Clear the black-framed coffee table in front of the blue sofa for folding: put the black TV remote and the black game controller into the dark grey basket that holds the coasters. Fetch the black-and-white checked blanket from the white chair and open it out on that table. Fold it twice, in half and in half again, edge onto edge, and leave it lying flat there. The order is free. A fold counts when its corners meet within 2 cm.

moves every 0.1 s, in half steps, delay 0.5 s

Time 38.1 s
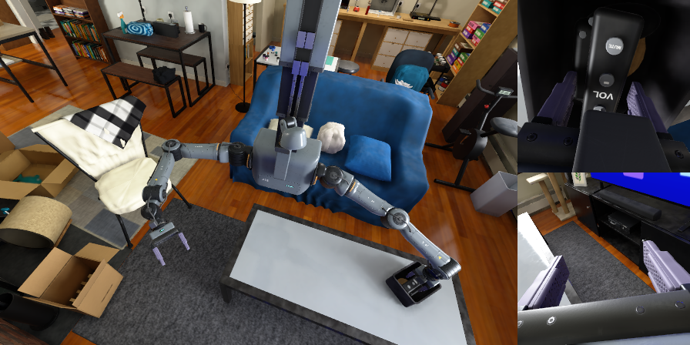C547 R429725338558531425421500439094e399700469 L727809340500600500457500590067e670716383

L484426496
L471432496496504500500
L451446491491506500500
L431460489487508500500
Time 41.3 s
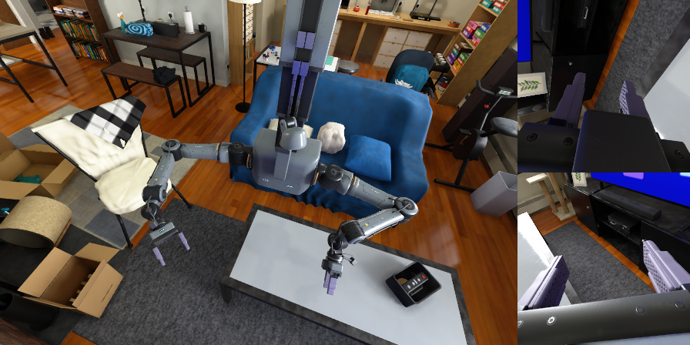C547 R429725338558531425421500439094e399700469 L581755315480561423511580560046e670705379

L494498499
L498500499499500502500
hold
hold
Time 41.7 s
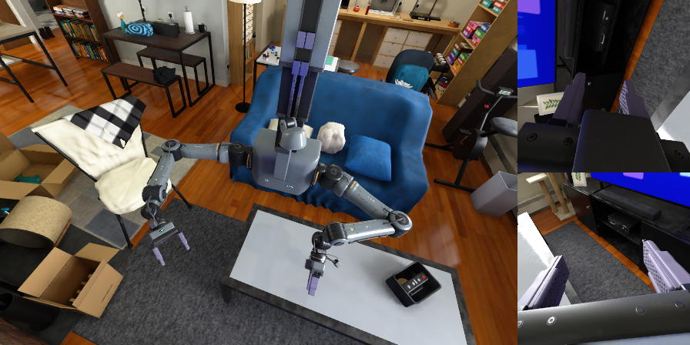C547 R429725338558531425421500439094e399700469 L566752313476554419515584552046e659707368

hold
B500499498
B502496492
L500500500 B505492484
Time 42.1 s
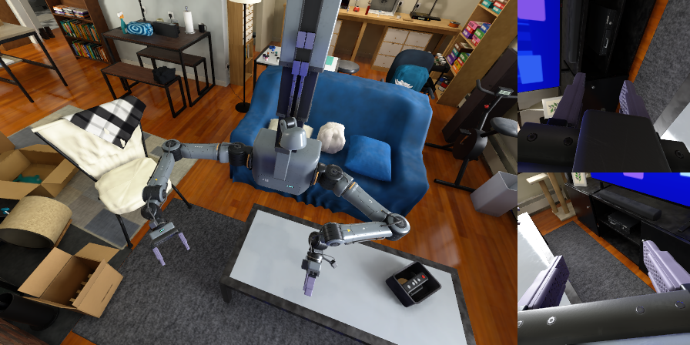C547 R429725338558531425421500439094e399700469 L564752312475553419515585550046e658707367

B508488476
B510484468
B511480460
B513477453
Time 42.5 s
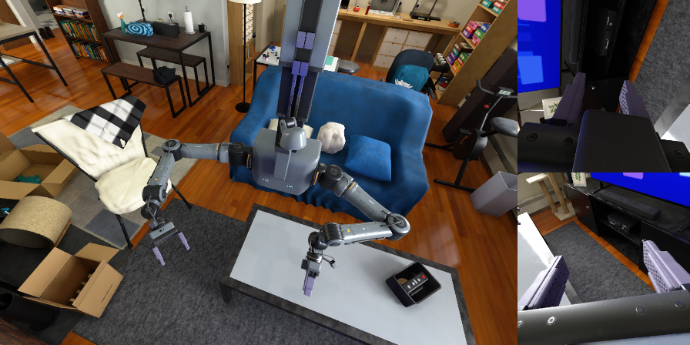C547 R428725339558531424421500439094e398700470 L562752312474553419516585550046e657707366

B515474448
B517471442
B518468436
B519466432
